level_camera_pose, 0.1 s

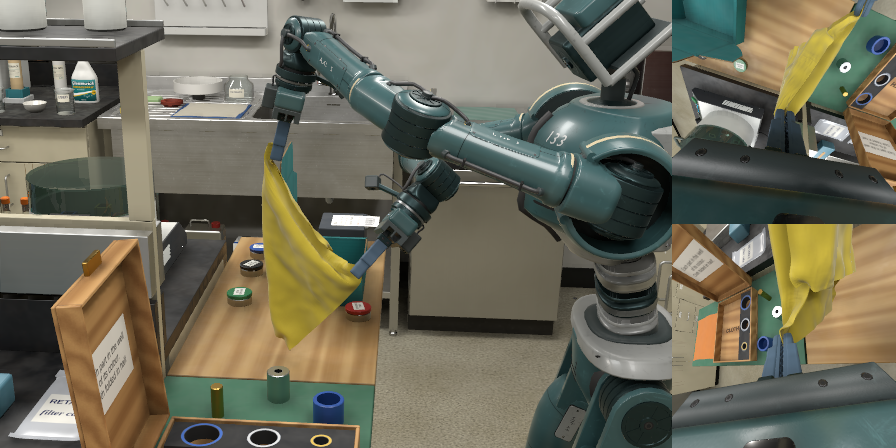R 42 564 1387, -66 68 -32, -6 38 92, 2. L -100 381 1480, -24 97 6, 0 6 -100, 2. Base. Camera 760, 0 33 94, 100 -1 0
R510641597434568468494538592002 L475595620476597506500506400002 B500500500

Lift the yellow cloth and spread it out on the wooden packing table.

R519636601449583476497527596000 L473600624475596509495508400000
